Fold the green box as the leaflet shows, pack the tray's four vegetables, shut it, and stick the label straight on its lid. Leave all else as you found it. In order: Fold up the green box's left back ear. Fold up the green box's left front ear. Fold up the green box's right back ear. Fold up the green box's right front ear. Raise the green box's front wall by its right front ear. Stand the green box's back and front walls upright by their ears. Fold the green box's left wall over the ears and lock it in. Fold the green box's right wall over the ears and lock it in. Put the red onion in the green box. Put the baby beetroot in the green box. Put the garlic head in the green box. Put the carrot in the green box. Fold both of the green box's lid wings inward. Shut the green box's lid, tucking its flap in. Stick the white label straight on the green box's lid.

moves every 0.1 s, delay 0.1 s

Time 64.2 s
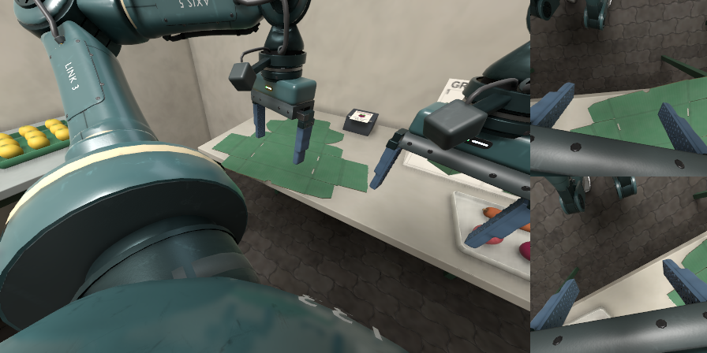C542 R557552288500600500442500582110e598512227 L509551327499600500442500582110e435503334 E553541

hold
R500498500 L500498500
R500492500e500492500 L500492500e500492500
R500484500e500484500 L500484500e500483500
R500478500e500479500 L500478500e500479500
R500474500e499477500 L500474500e500478499
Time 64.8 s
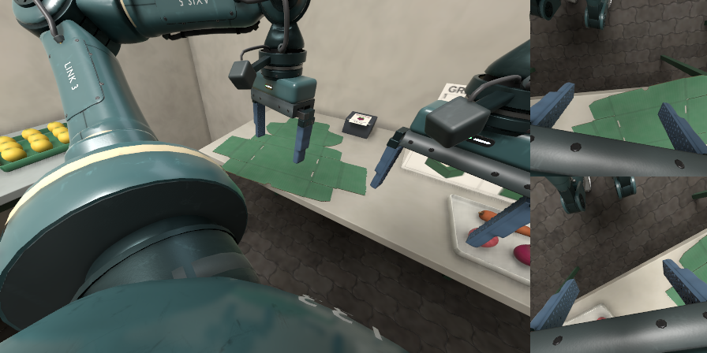C542 R557551288500600500442500582110e597513227 L509551327500600500442500582110e435504334 E553541

R500477500e499478500 L500477500e500478499
R500479500e500479500 L500479500e500479500
R500480500e500480500 L500480500e500480500
R500481500e500481500 L500481500e500481500
R500482500e500481500 L500482500e500481500
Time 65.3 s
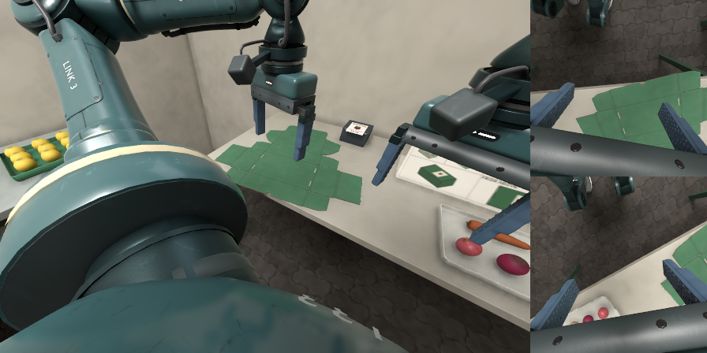C542 R557550288500600500442500582110e597511227 L509549327499600500442500582110e435502334 E553541

R500481500e500481500 L500482500e500481500
R500483500e501482500 L500483500e500482501
R500489500e502485500 L500488500e500485502
R500496500 Le500492501
hold
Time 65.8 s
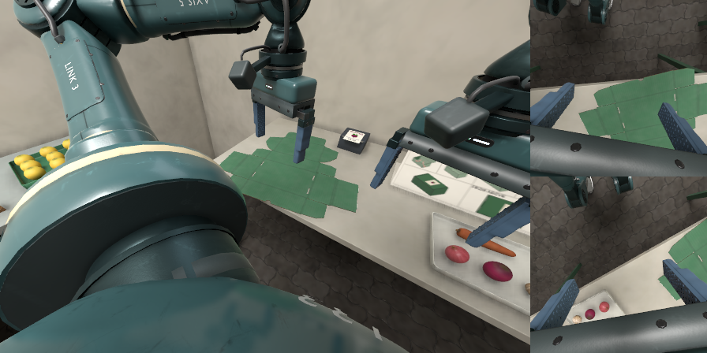C542 R557552288500600500442500582110e597512227 L509551327499600500442500582110e435503334 E553541

hold
hold
hold
hold
B502503504
B505508511
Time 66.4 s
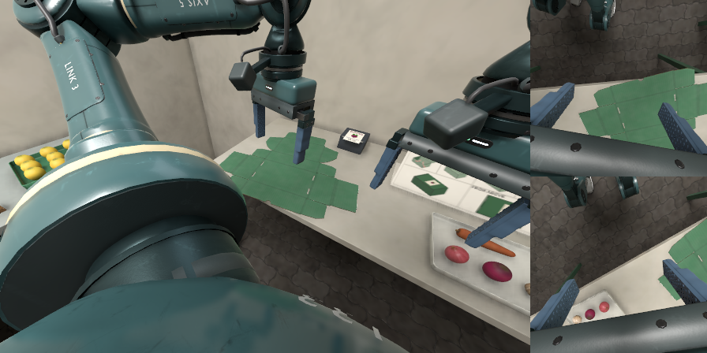C542 R557552288500600500442500582110e597512227 L509551327499600500442500582110e435503334 E553541

B507514518
B509519524
B512523529
B514527535
B516531539
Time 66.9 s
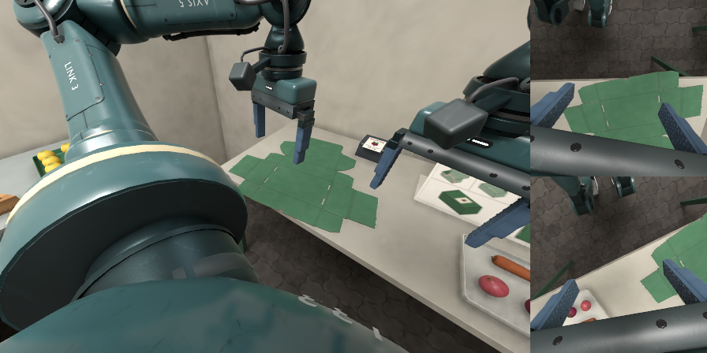C541 R557552288500600500442500582110e598512228 L509551327499600500442500582110e435503335 E553541

B516533542
B517535544
B518536547
B518536547
B518536547
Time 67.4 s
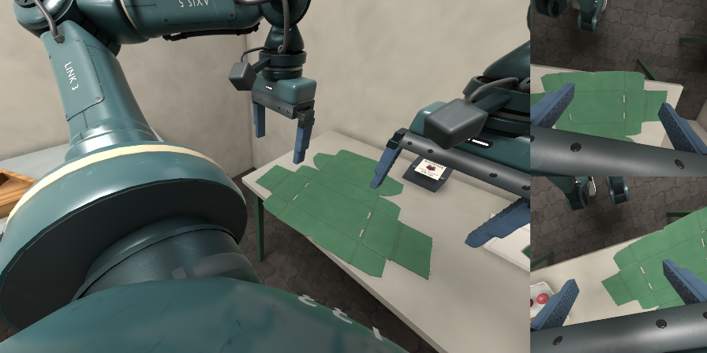C542 R557552288500600500442500582110e598512223 L509551327500600500442500582110e437503333 E553541

B518536546
B517534544
B516532541
B514528536
B512524531
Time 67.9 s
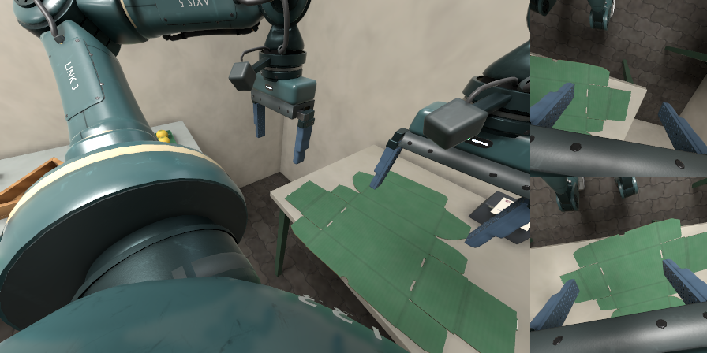C542 R557552288500600500442500582110e598512224 L509551327500600500442500582110e437503333 E553541

B510520526
B509516520
B506511514
B503505507
hold
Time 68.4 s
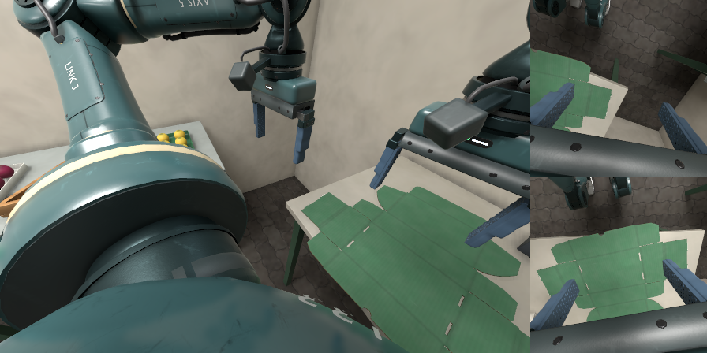C542 R557552288500600500442500582110e598512226 L509551327500600500442500582110e435503334 E553541

hold
hold
hold
E498500
E483501
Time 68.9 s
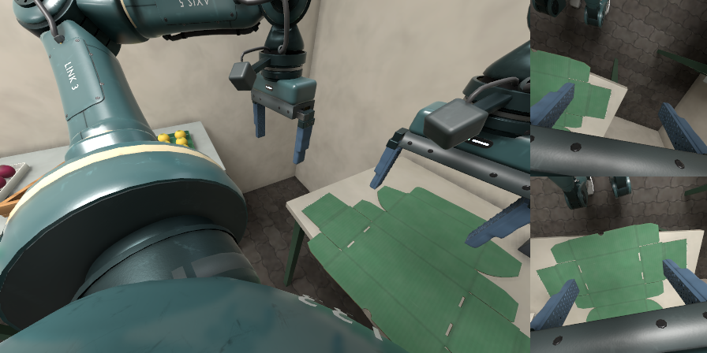C542 R557552288500600500442500582110e598512227 L509551327499600500442500582110e435503334 E553541

E455503
E420505
E390508
E371509
E367509
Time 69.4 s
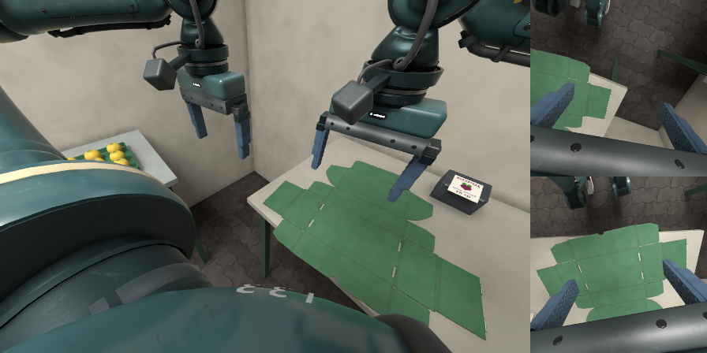C543 R533551304500600500417500556110e592511261 L475551324500600500417500556110e403502305 E533543

E378508
E402506
E438504
hold
hold
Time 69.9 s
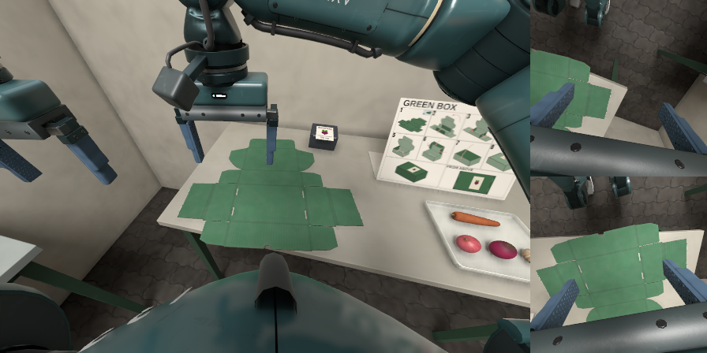C545 R491551310500600500400500506110e563511303 L430550297500600499400500506110e378502244 E502545

hold
hold
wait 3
L501500500
L502501500500498498500
L505501501500495495500
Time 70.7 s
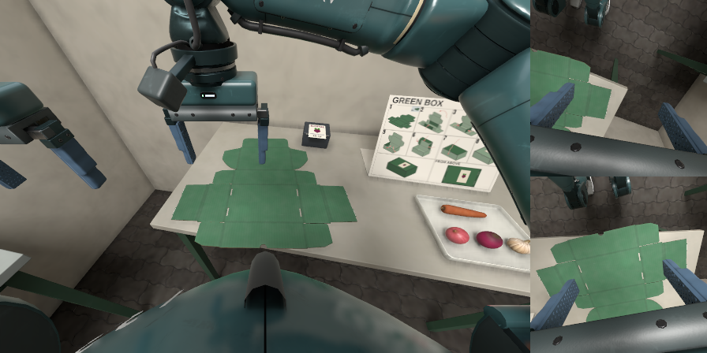C545 R487551310500600500400500502110e560511305 L428550294500600499400500502110e378501239 E500545

L508501502500493492500
L512501502499490489500
L515501502499487486500
L518500504498484483500
L520498505496482480500e494514498
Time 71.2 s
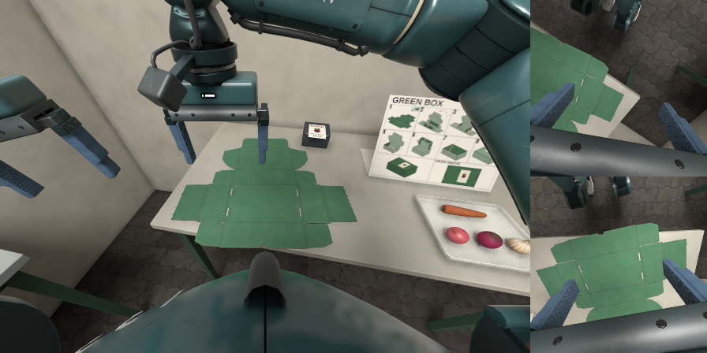C545 R487551310500600500400500502110e560511305 L434550295521598500404520483110e375506239 E500545

L523495506495480478500
L525491508492478475500
L526487510489476472500
L525483512486475471500
L524478513482474468500
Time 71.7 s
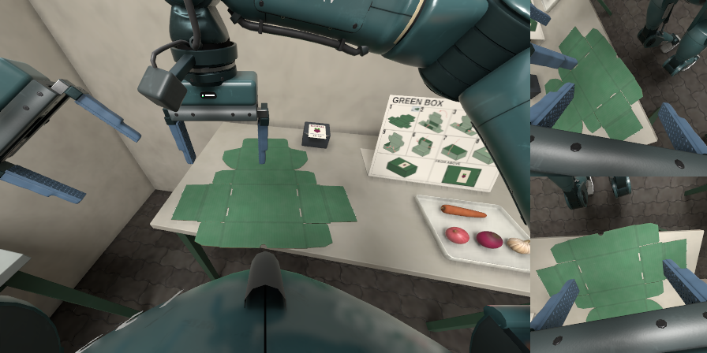C545 R487551310500600500400500502110e560511305 L446547299557582502432549446110e371517238 E500545

L521473516478475466500e493530502
L517469520473475463500e495529503
L512466523469477462500e496532506
L507464525465480460500
L501464529460483458500e498538512
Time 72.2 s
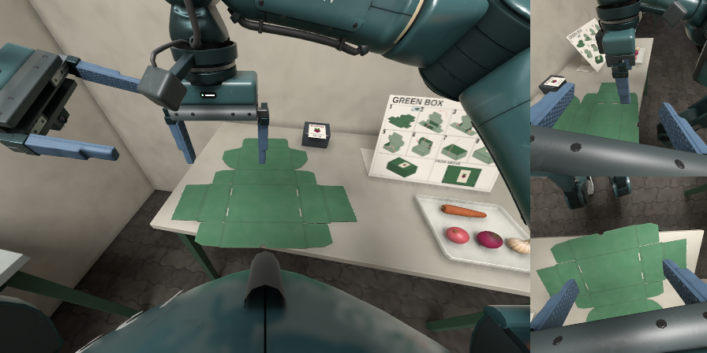C545 R487550310500600500400500502110e560510305 L457529310595527513505527404110e367533240 E500545

L495466533457487457500e501535512
L490471536455491456500e504535514
L486478539452496455500e506538515
L483486543450501454500e509536519
L484494545448505453500e511536519
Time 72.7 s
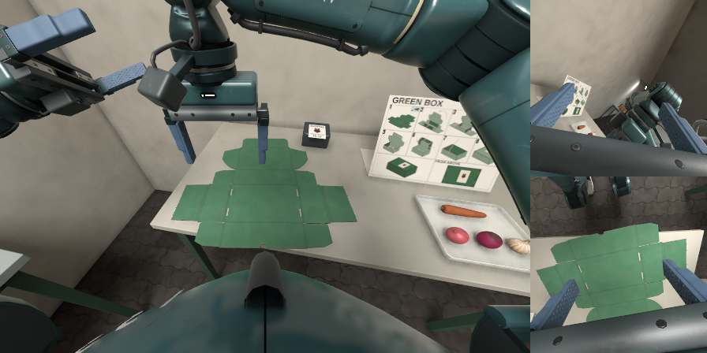C545 R487551310500600500400500502110e560511305 L453514327591473532511442419110e369553247 E500545

L488504545449508454500
L493515546449511454500
L498529554446512454500
L500545565446507459500
L501560569448500470500
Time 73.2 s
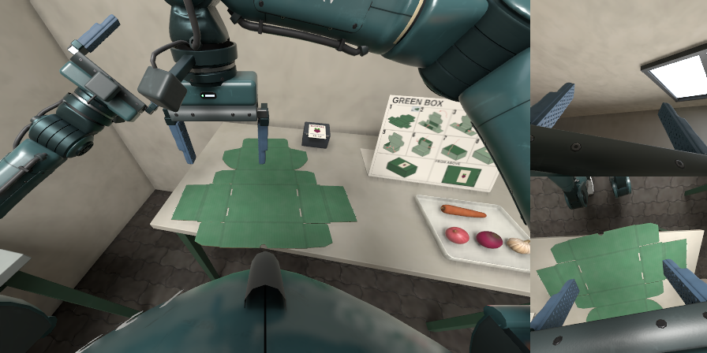C545 R487551310500600500400500502110e560511305 L448519354563453562436423507110e377570259 E500545

L504570563452496480500
L508575552454494486500
L513578540455494489500e515496529
L515576527457494492500e514490528
L515571515459494496500e514489526
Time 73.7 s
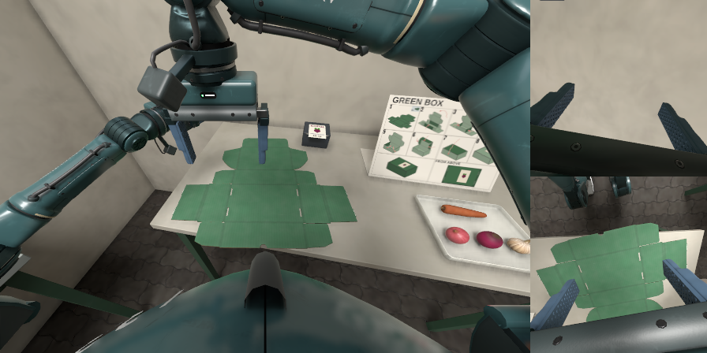C545 R487551310500600500400500502110e560510305 L454561386547511588413490548110e387573276 E500545

L515566504461494499500e515489525
L512559496465493501500e514488523
L509552491467493503500e514486522
L505544487470493504500e514485521
L501535484473493505500e513486518
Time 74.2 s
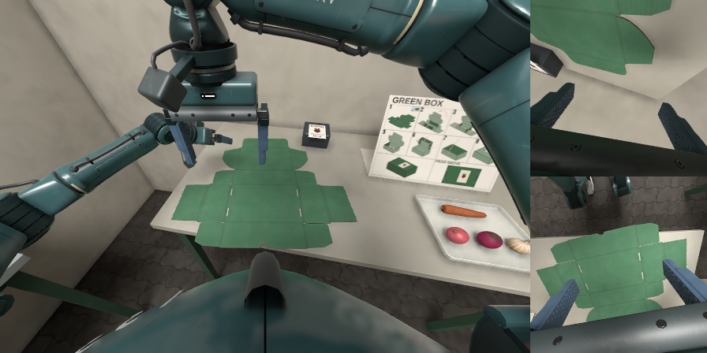C545 R487551310500600500400500502110e560511305 L461594386536566566407518533110e395567289 E500545

L498528483476493507500e512486516
L497521483479493507500e511486514
L495516484482493507500e510486512
L494512486485494506500e509488510
L494508488488495506500e508491508
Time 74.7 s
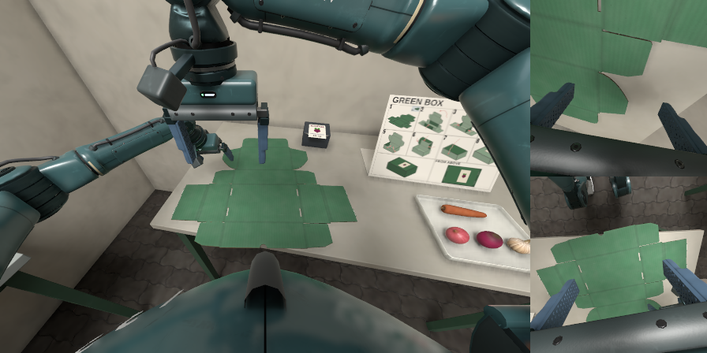C545 R487550310500600500400500502110e560510305 L460606378520590539402516514110e402559297 E500545

L495505490490496505500e506494505
L496503492493497504500e504494504
L497502494495498503500
L498500497
L499500499499499500500
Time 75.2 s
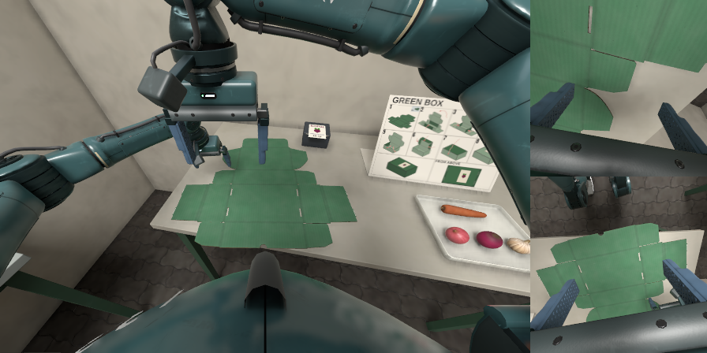C545 R487551310500600500400500502110e560511305 L457609372509597524400508505110e405556300 E500545

hold
hold
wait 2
R499501498499500501500
R497502495497500501500
R495504491494500502500e500500500
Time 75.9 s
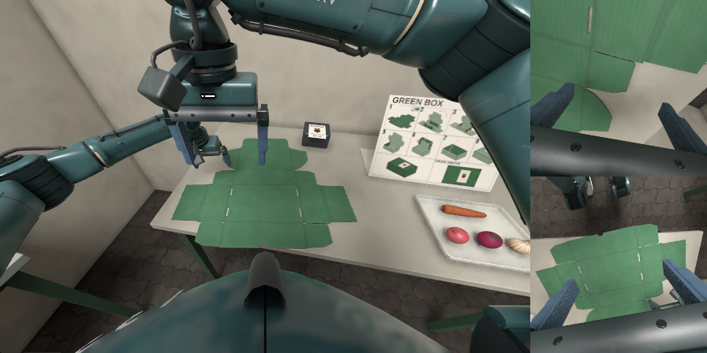C545 R487551309499600499400499502110e560511305 L457609372509597524400509504110e405556301 E500545

R493505487492501503500e501500500
R492505485490501504500e501505502
R491505481487501505500e502507503
R489504478485502506500e502506502
R487503475483504507500e502506502
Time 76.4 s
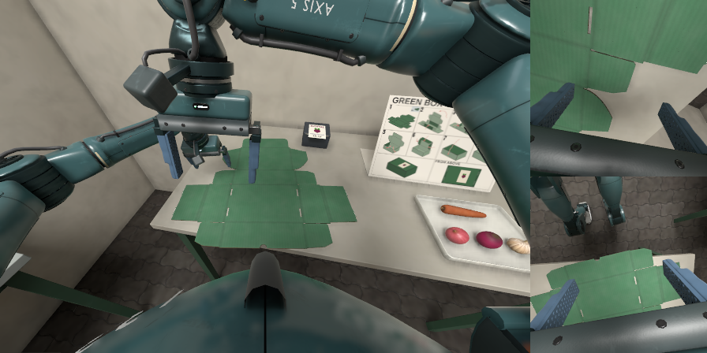C545 R482554301491598480400492505110e560513306 L457609372509597524400509504110e405556300 E500545

R485500473481505508500e502508503
R483497472478506508500e502508503
R482494472476507508500e501508503
R480489472475509508500e502510503
R479484474473511507500e502511503
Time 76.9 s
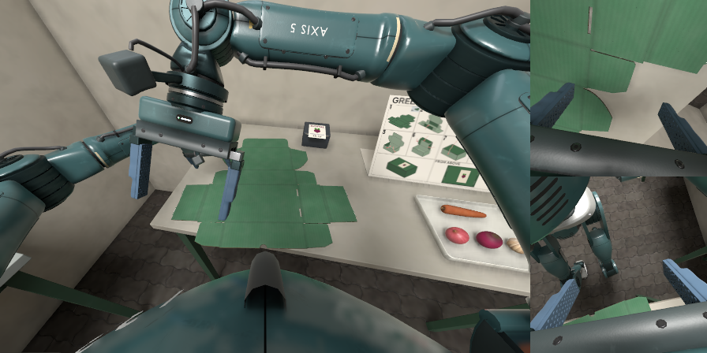C545 R474553287475583449403483519110e561516308 L457609372509597524400509504110e405556301 E500545

R477480478470513506500e502511503
R476476484469515506500e503511503
R474474491467517505500e504512503
R474473499466518503500e501515504
R473473508465520501500e503514503
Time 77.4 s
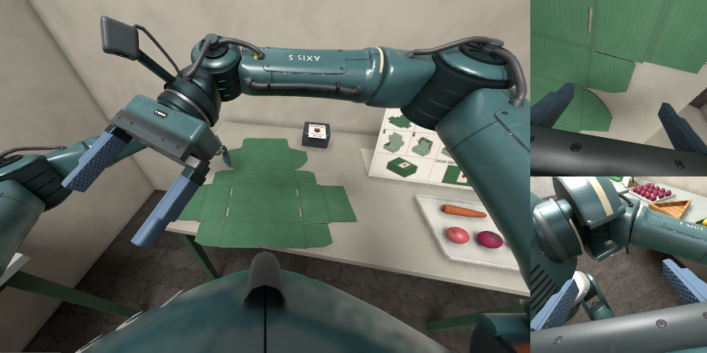C545 R461541277450541424415491551110e562522309 L457609372509597524400509504110e405556301 E500545

R472476517464521498500e502516503
R473481527462522496500e501517503
R474489536462523494500e503514502
R476500544462523491500e503515502
R479510549460523488500e503517502
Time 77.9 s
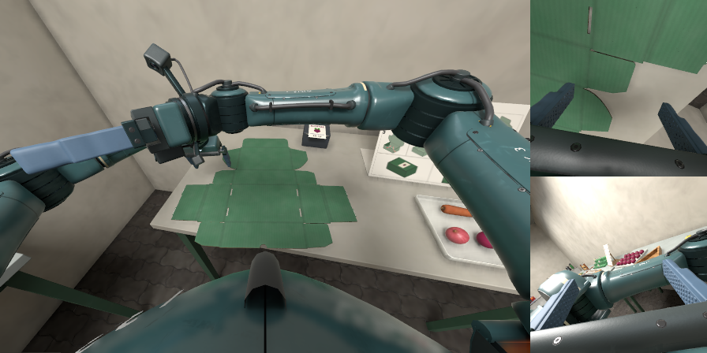C545 R445530291418490444446546571110e563530311 L457609372509597524400508504110e405556300 E500545

R483522550460523486500e504516501
R488535549461522483500e505514500
R492547546461520481500e504515500 Le500501500
R497556539460519480500e503516501
R503565529461517479500e504515500
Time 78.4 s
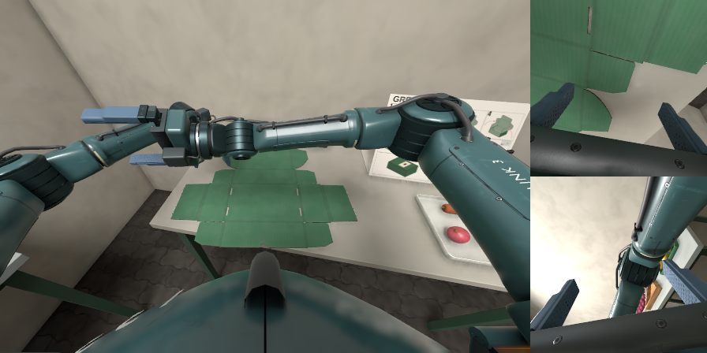C545 R438544316401491487487593533110e565537311 L457609372509597524400508504110e405556300 E500545

R508571519461515477500e502515500
R512569510463512477500e502513499
R515563502468510478500
R519557500470509477500
R523547501471509478500
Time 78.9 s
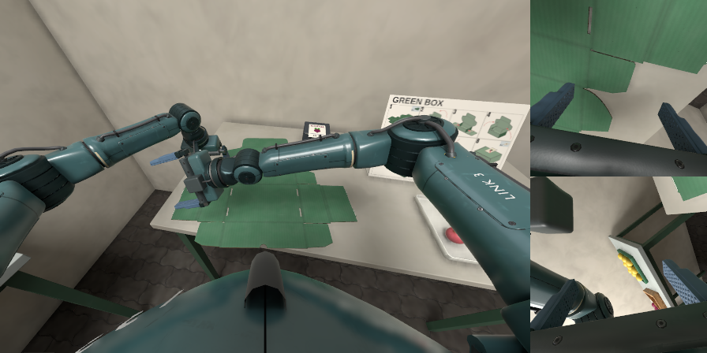C545 R443582324405531507526589462110e566546311 L457609372509597524400509504110e405556300 E500545

R527534503474509480500e509509498
R529522508477510482500e512512497
R530514513480511485500e512512497
R530509518484513487500e512511497
R533507522486514487500e513512496
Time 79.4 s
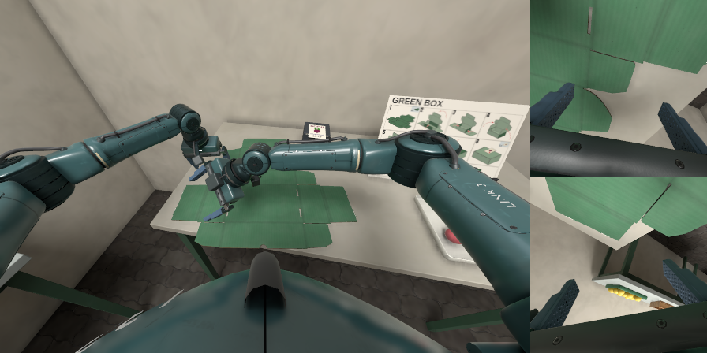C545 R458600327422563499539547421110e571552310 L457610372509597524400508504110e405556300 E500545

R534506522488514488500e514512495
R535506521489515489500e513511495
R534505519490514489500e511510495
R533505516491513490500e511509495
R531505513492512491500e510506496
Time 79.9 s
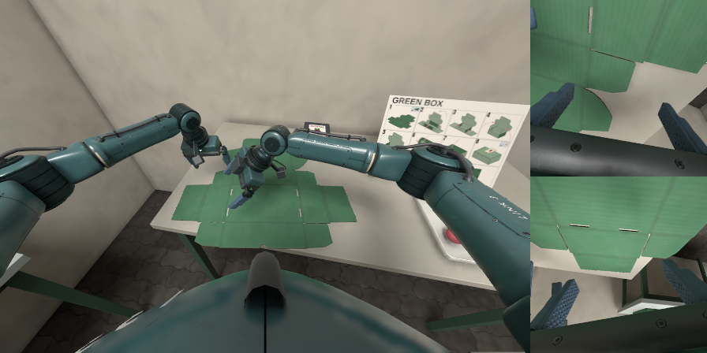C545 R478603339440580501520517404110e578558307 L457609372509597524400509504110e405556300 E500545

R529505511492512492500e509506496
R525504510494510493500e507506496
R520503507495508494500e505505497
R517502505496507495500e504503498
R513502504497505497500e503501499
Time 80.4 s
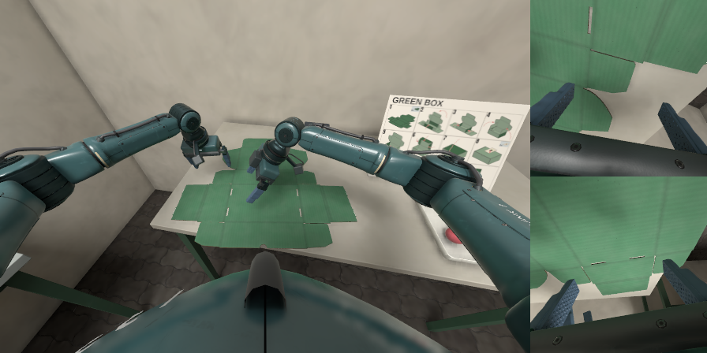C545 R492605344450587501503503400110e583561305 L457609372509597524400509504110e405556300 E500545

R508501503498503498500e501502499
hold
R500500500
hold
hold
R494518499 L501508500496502501486
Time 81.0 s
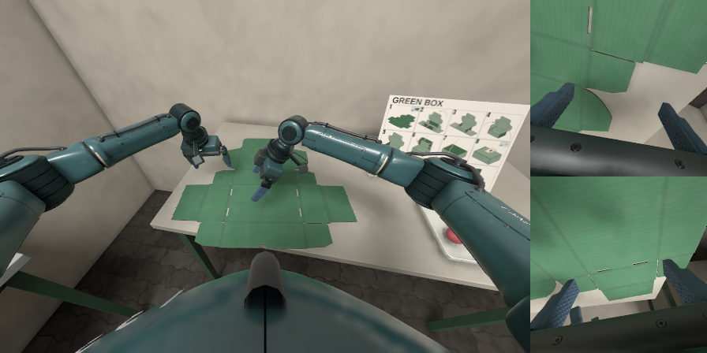C545 R496606345453588501498500400110e584562304 L457609372509597524400509504110e405556300 E500545

R488536499500501500496 L501516499492504501473
R486543499 L501519499490505501500
R487540499 L501518499490505500471
R492533499 L501518499491505500500
R498525499 L501518499491504501475
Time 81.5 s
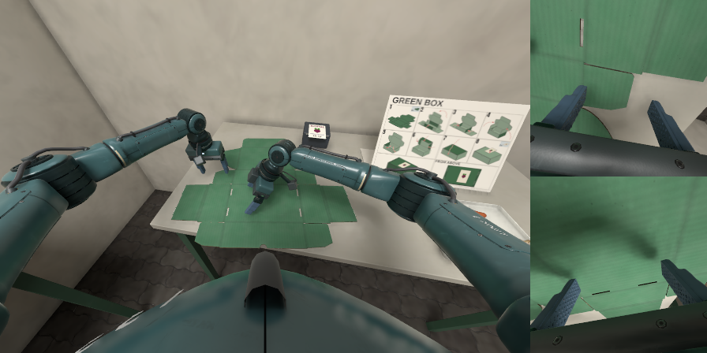C545 R490624345453588501497500400106e578570303 L457618372509599508401508510076e411558304 E500545

R500514500500501500500 L501518499490504501500
R501514499 L501519500491504501500
L500518500495503501500
L500515501498501500500
L500509501
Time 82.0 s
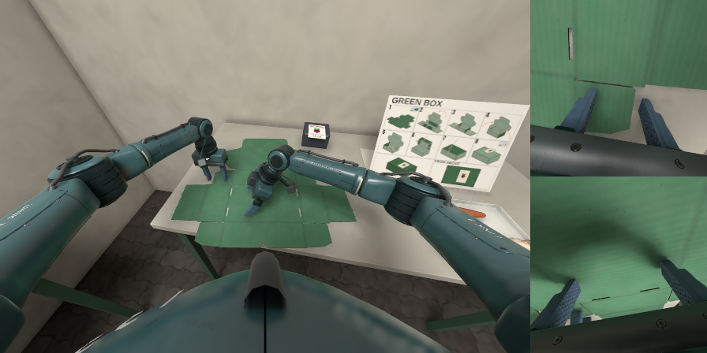C545 R489626346452588502497500400105e577573303 L458627372508600494402508516055e423562308 E500545

hold
hold
L507505501
L512502502500500499500
L513499502503501498500
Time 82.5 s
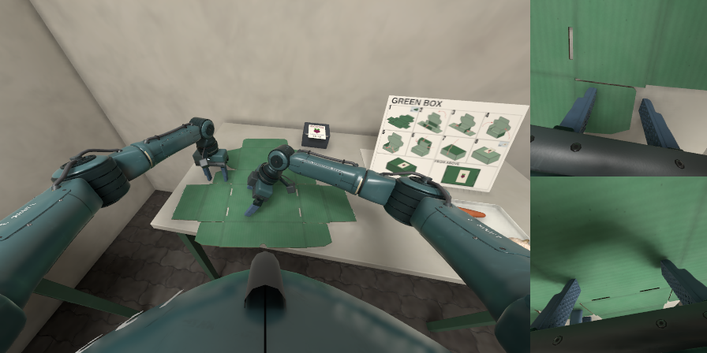C545 R490626346452588502497500400105e577573303 L459627372506600494401507515056e424562308 E500545

L507496501507501497500e483498496
L506494501509501496500
L506494501509501497500
L506495501509501497500
L506496501509500497500
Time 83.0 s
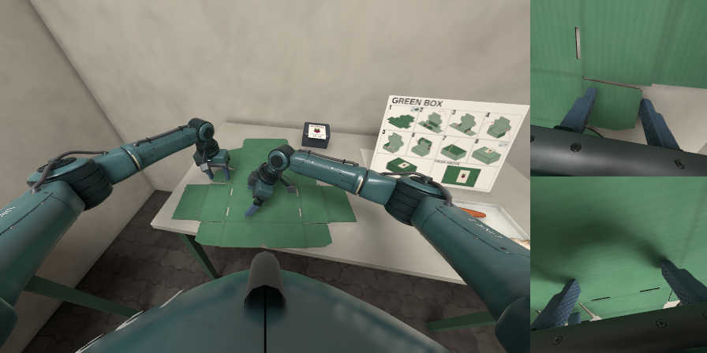C545 R490626346452588502497500400106e577572303 L460625372508600506402507516057e417561306 E500545

L506497501506500497500
L505499500
hold
hold
L507496502504498498500
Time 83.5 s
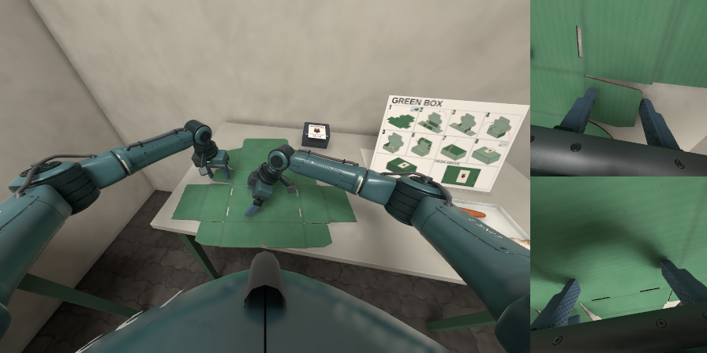C545 R490626346452588502497500400106e577572303 L460623372510598515402507516057e412561303 E500545

L510492503508495498500
L512487504507490498500
L513485504503488498500
L517483503
L522481502500501498500
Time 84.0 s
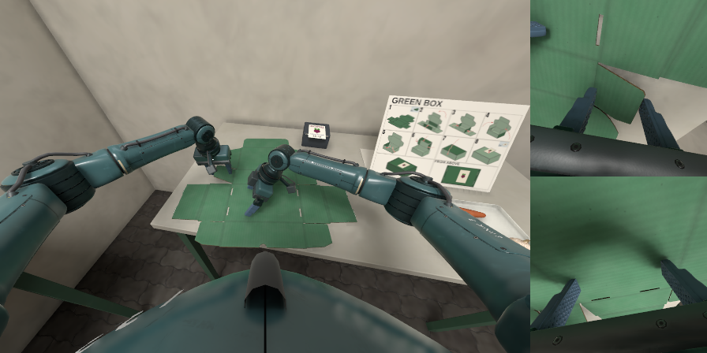C545 R490626346452588502497500400106e577572303 L463617373506597524400506502057e410560303 E500545

L527484503500504498500
L527488505499504497500e515491509
L529494504498503493500e516497508
L532499503496503489500e516505505
L532505502495503486500e514509503
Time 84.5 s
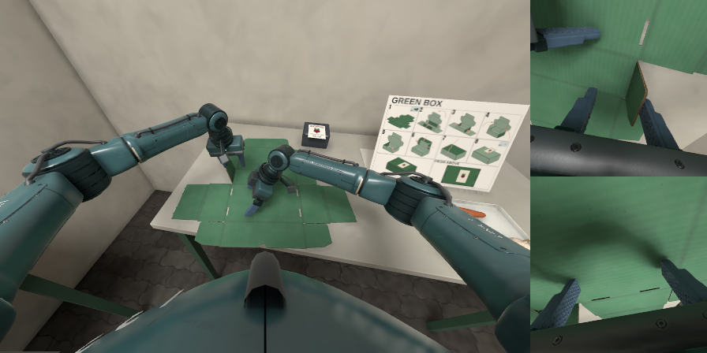C545 R490626346452588502497500400106e577573303 L478610374515597521401513507056e418557307 E500545

L530508502495503484500
L526513501496503483500
L522518500496503483500
L515522500495502483500
L507520501496501486500
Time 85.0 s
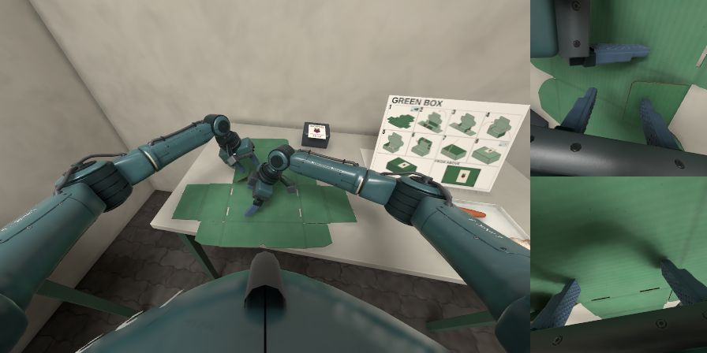C545 R490626346452588502497500400106e577572303 L492616374544589511410543510056e424564307 E500545

L495499501500500501500
L484475501504498515500
L471467500506498516500
L461471496506498512500
L454476491506498509500e461482488
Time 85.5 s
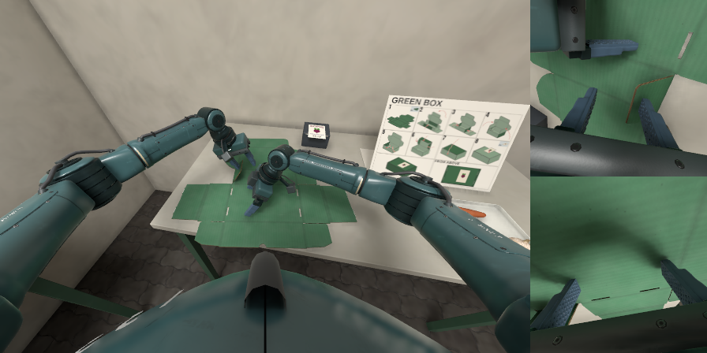C545 R490626346452588502497500400106e577572303 L484609373535592516406533511056e420562307 E500545

L455481485504499507500e460486483
L465492471500499507500e465492481
L475502458496498508500e470495481
L481508451494498508500e475498482
L483510450494499508500e477497482
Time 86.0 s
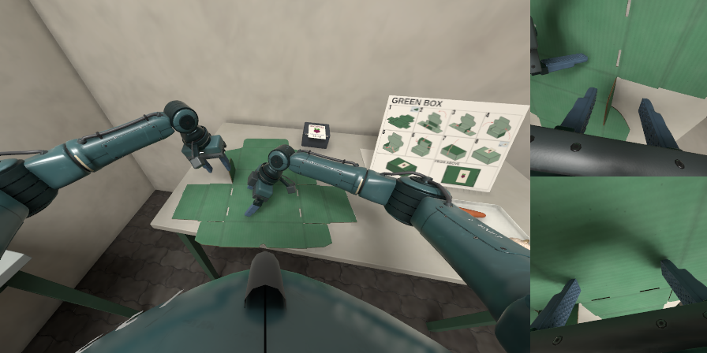C545 R490626346452588502497500400106e577572303 L465603357520596519402519508056e400556298 E500545

L485513450493501507500e481499483
L487516450491503506500
L489520450489505504500
L491523452488507502500
L494530459489506501500
